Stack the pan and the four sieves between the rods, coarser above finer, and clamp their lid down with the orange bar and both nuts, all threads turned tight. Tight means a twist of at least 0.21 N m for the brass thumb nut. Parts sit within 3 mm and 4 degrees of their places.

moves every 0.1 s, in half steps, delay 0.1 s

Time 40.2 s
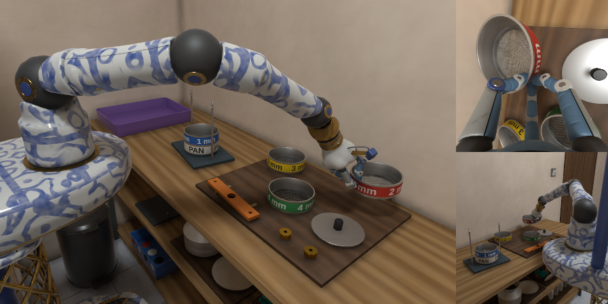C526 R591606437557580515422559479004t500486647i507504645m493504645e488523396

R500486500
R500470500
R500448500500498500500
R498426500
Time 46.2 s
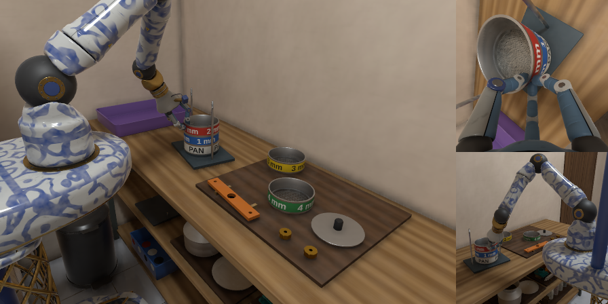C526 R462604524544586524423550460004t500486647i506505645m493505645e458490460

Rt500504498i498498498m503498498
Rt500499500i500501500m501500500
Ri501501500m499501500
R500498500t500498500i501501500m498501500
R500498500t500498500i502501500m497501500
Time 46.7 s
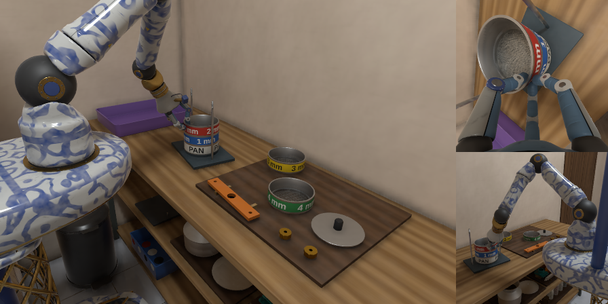C526 R463604524544586524423550460006t500485647i507505646m493505645e458490460

R500496500t500497500i502501500m497501500
R500486500t500496500i507504501m494503501
R500474500t500498500i507503501m494503501
R500452500i506503501m494503501
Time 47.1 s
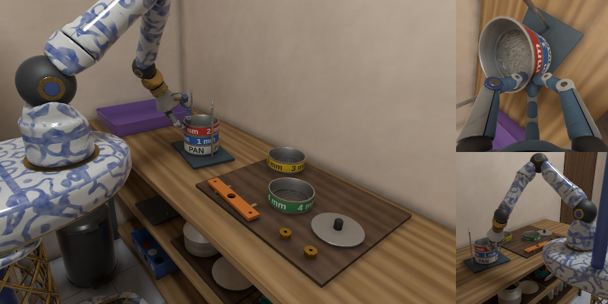C526 R463603524544586525423551460012t500482647i510507646m490507645e457489459

R500432500i504501501e484458462
R500410498t500494499i507504500m493504500e477448450
R504394497m494503500e467442441
R511392496e465446440
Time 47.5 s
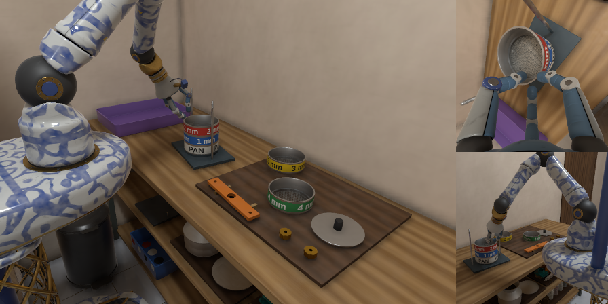C526 R463588524544586525424551460023t500480647i516510647m483510646e454480451

R525402493t500498500e471454439
R544422485502498500500e480466443
R563444477502496498500e491478445
R585466468e504488450
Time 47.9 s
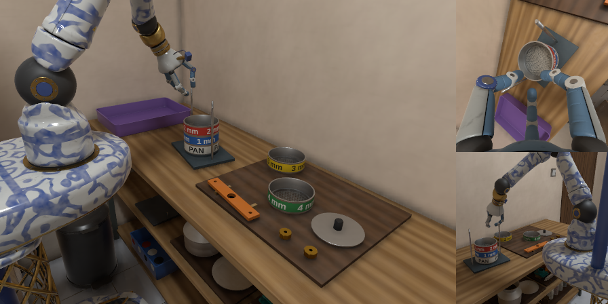C526 R468568522545586526424551460033t500475646i521513646m479512646e447470438

R603484463502498498500e515498454
R613494456501496496500e524504456
R615500456501496496500e530510459
R615504456501496496500e537518464
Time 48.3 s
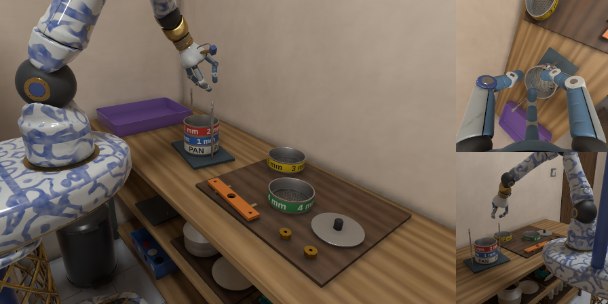C526 R489563514546585527426553458033t500475646i521513646m479512646e450469428

R615512456501496496500
R613524456501496496500
R608538459501496496500
R601558463503498495500
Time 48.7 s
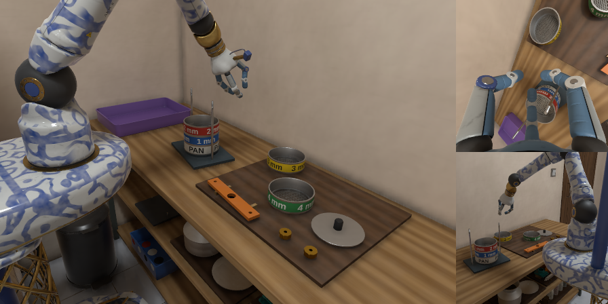C526 R514565505547583530429555456033t500475646i521513646m479512646e459475420

R591576465503498495500
R574592473501496496500e557560498
R559602478501496496500e556564505
R542606485503496495500e549564510
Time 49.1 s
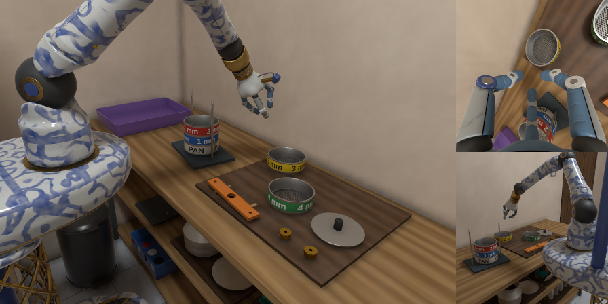C526 R534581498548582532432558455033t500475646i521513646m479512646e472486418

R529604490503496495500e545566509
R517588494e538564504
R510568498502498498500e530556498
R504546499
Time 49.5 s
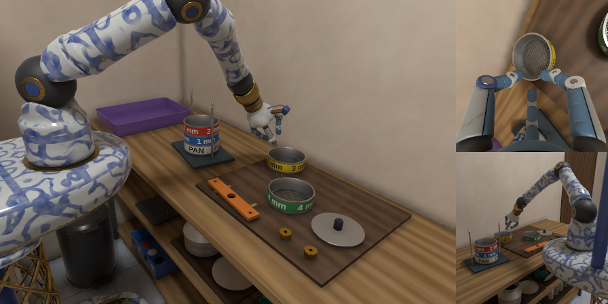C526 R542602495549580534434560455033t500475646i521513646m479512646e482500419

R502526500
R500512500500500498500
hold
hold
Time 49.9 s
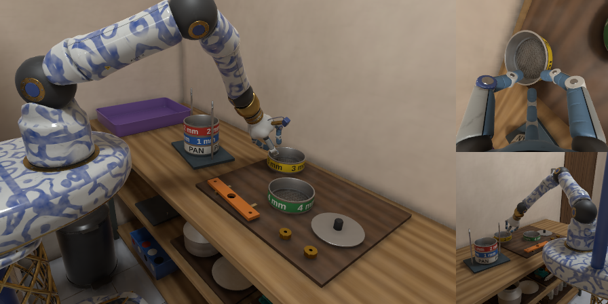C526 R543609495549580535435560454033t500475646i521513646m479512646e485506418

R500498500
R500500500
R500512500
R500524502
R500536502
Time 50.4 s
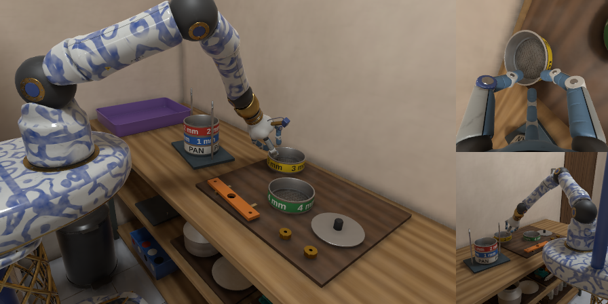C526 R543610495550580535435561454033t500475646i521513646m479512646e485507418

R498546502
R500544502
R500540500
R498532498
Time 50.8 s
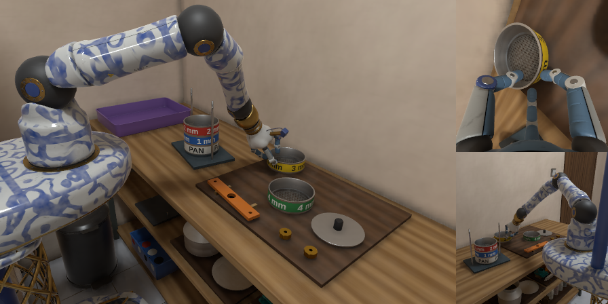C526 R543619495550580535435561454033t500475646i521513646m479512646e488515419

R500522500
R500510500
hold
hold
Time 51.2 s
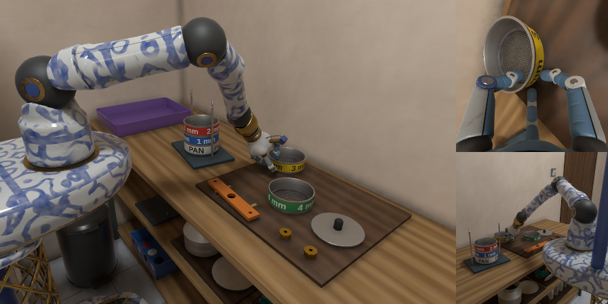C526 R543624495550580535435561454033t500475646i521513646m479512646e489519419

Rt500502500i498498500m502499500
Rt500504500i496497500m504498500
Rt500504500
Rt500504500i496498500m504498500
Rt500504500i496498500m504498500
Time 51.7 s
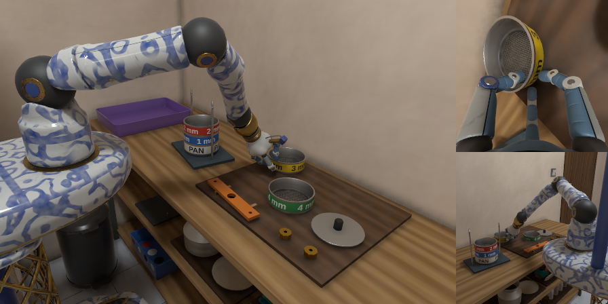C526 R543624495550580535435561454026t500479646i518510647m482511646e489519419

R500500500t500504500i496498500m504498500
Rt500504500i496498500m504498500
Rt500504500i496497500m504497500
Rt500504500i496497500m504497500
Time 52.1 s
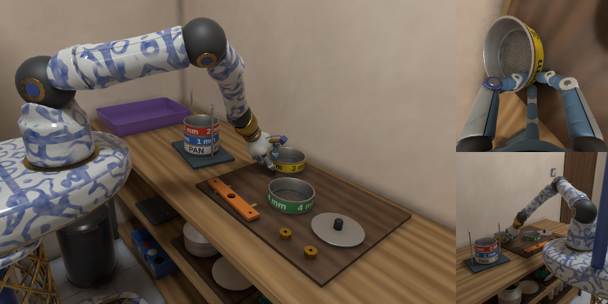C526 R543624495550580535435561454016t500483646i514508647m486508647e489519419

Rt500505500i496497500m504497500
Rt500501500i499499500m501500500
Rt500504498i495497497m504498497
Rt500507496i492495495m508495495
Rm506495496
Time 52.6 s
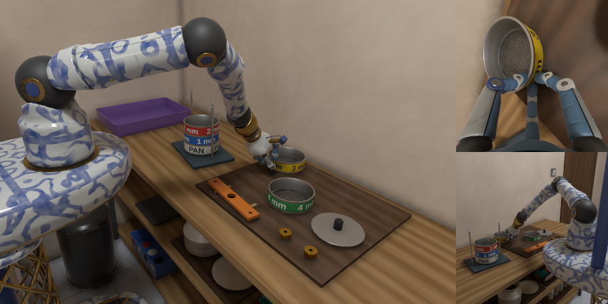C526 R543624495550580535435561454010t500485647i510507647m490506646e489519419

R500498500t500508497
R500488500t500507497i495496497m504496498
R500476500500500500500
R498458502
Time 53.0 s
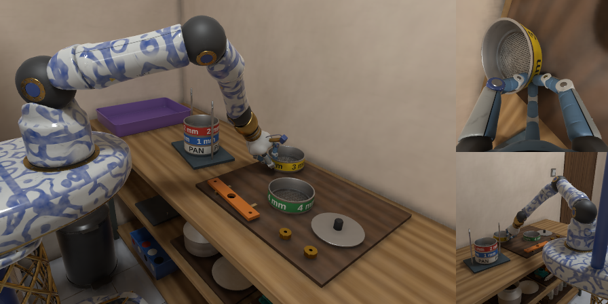C526 R543623495549580535435560454006t500486647i507506645m493506645e489519419

R495444505
R493440504
R495446503
R496460503
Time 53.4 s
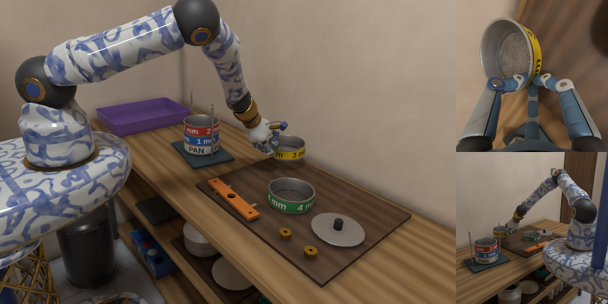C526 R542611496549580534435560454005t500486647i507506645m493506645e486509420

R496476503
R498488502
hold
hold
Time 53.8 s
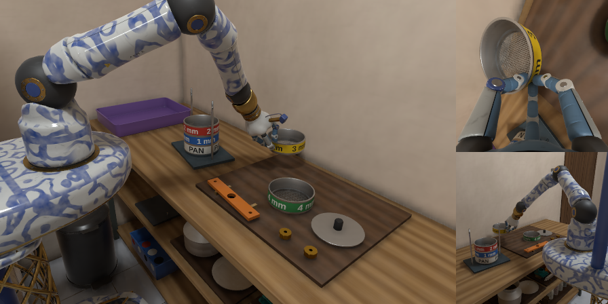C526 R541607496549580534435560454005t500486647i507506645m493506645e483504420

hold
R500486500
R496470501e491480496
R490448502500502500500e481464498
R489428504e469448500
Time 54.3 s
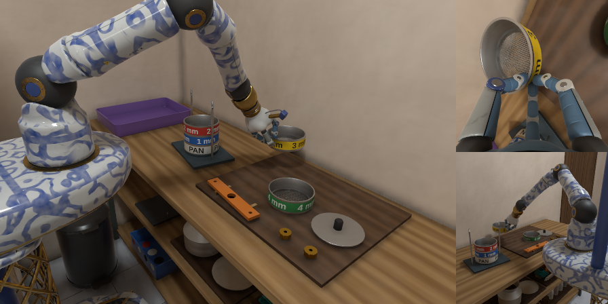C526 R540603496549580534435560454005t500486647i507506645m493506645e482502420

R483406508500504502500e457436499
R473390510500504502500e450432494
R458386515500504502500e445432491
R445388521500504502500e443436491
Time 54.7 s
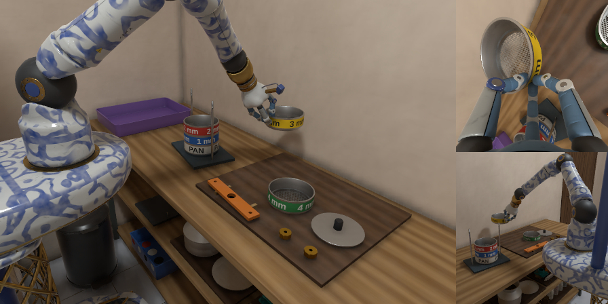C526 R535582498549580533433559456005t500486647i507506645m493506645e474488419

R426400527500504502500
R411414533500504502500
R397436537500504502500
R388456541498504502500
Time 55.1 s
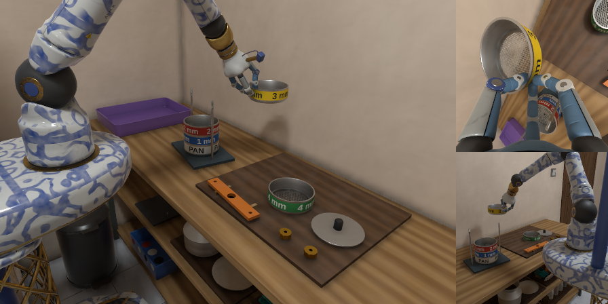C526 R518563504549581531431558458005t500486647i507506645m493506645e460475419

R383474545498504502500
R381486545
R379494545500504502500e462484532
R380498543500504502500
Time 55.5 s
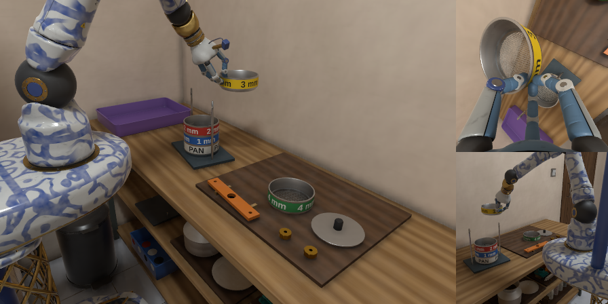C526 R493558513549582529429557459005t500486647i507506645m494506645e447467425

R388506539500504502500
R397514536
R420532529498502502500
R443552522
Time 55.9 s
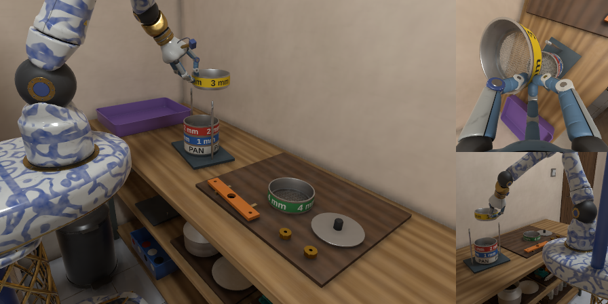C526 R469560521549583528427556461005t500486647i507506645m494506645e441466433

R468576513
R483590506e536540554
R492584502502500500500e536540548
R498570500
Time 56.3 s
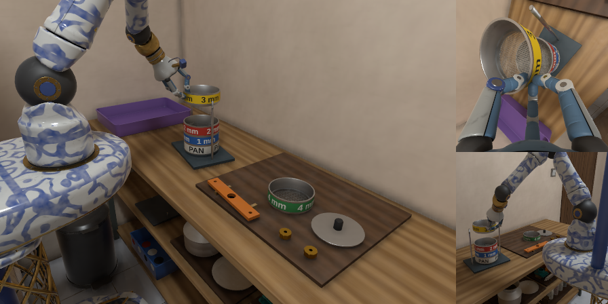C526 R463577523548583527426555461005t500486647i507505645m494506645e447472445

R500546498
R500526498
R500510498
hold
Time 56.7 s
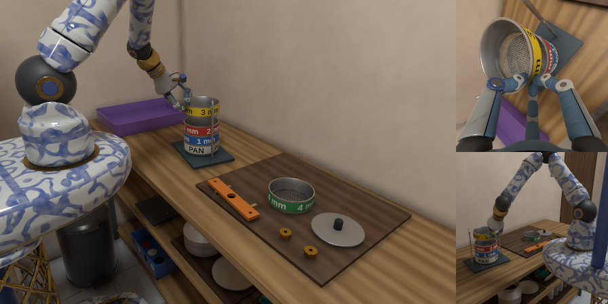C526 R463587523548583527426555461005t500486647i507506645m494506645e451478451

hold
R500508498
R500520498
R500526498502500498500
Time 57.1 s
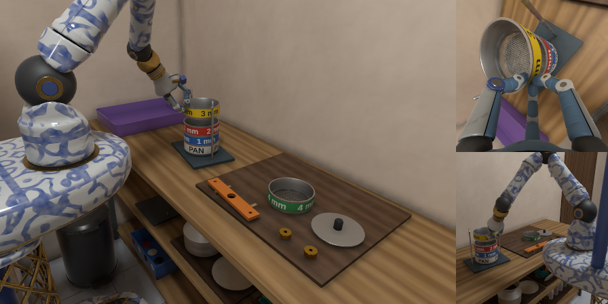C526 R463588523548583527426555461005t500486647i507506645m494506645e451479452

R498526498
R498520498
R500514500
R500512500
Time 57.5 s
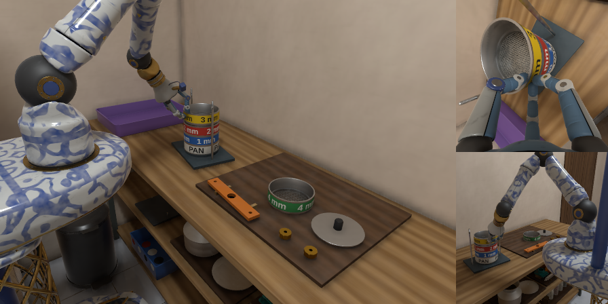C526 R463593523549583528427556462005t500486647i507506645m494506645e453482455

R500508500
R500504500
hold
hold
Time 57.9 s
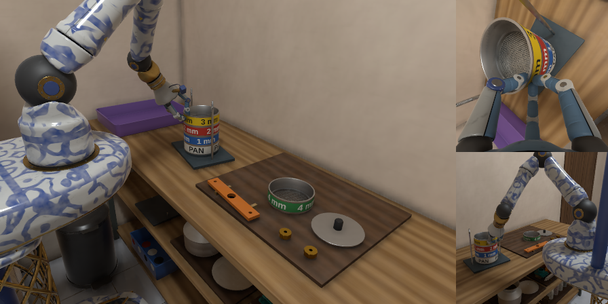C526 R463595523549583528427556462005t500486647i507505645m494506645e454483456

hold
R500498500500500500500t500503499i498498499m502498499
Rt500499500i499500500m501500500
Ri501501500m499500500
Rt500498500i502501500m498501500
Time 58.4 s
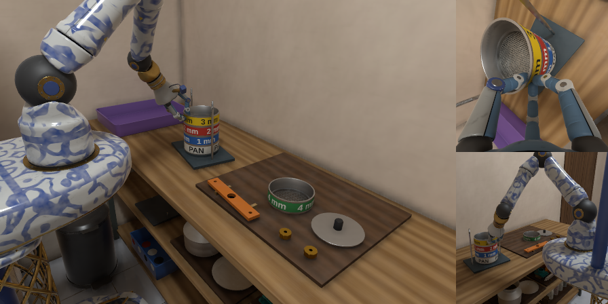C526 R463595523549583528427556462006t500485647i507506645m493506645e454483456

R500498498t500498500i502501500m497501500
R500496500t500497500i503501500m497502500
R500484500i505502501m495502501
R500470500i506502501m494502501
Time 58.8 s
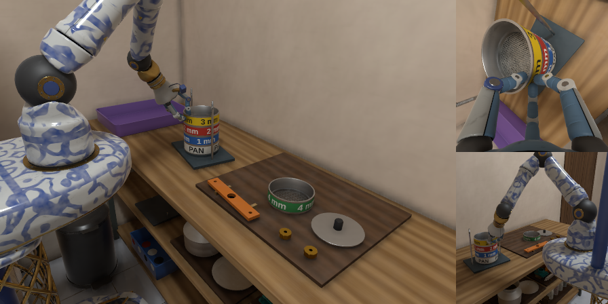C526 R463594523549583528427556462012t500482647i510507645m491507645e454483456

R500448500i505502501
R502428500t500499500i504502501m495501501
R509410492500502500500t500494500i507504501m492504501e468452443
R517404482500504500500e464450434
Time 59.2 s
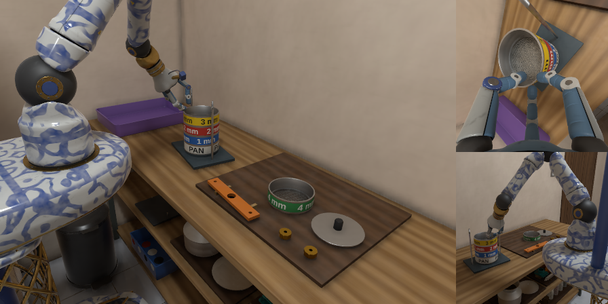C526 R463582523549583528427556462021t500481647i515509646m485509646e449476450

R532418467500508500500e464456434
R546438454500512500500
R564462436500514500500
R580482420500516498500
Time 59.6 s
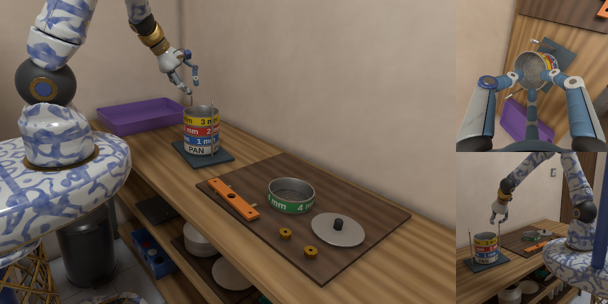C526 R471566515551582525425557467033t500475647i521512647m479513647e441466436

R588496410500518498500
R589508408500518498500
R589520408500518498500
R588530410500518498500e526506476
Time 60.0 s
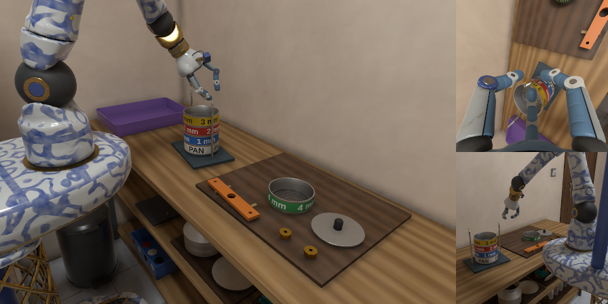C526 R490566495555582518422558477033t500475647i521512647m478513647e436462426

R584542411500518498500e543516481
R582552414497520496500e554522485
R578562421497520496500e565532489
R574572425499518496500e575540487
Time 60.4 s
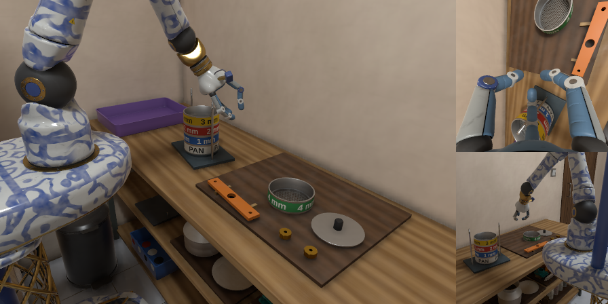C526 R509576476557581510420558488033t500475647i521512647m478513647e444465422

R571580428500518498500e583550485
R566588431500518498500
R561590438499516496500
R554586446499516496500
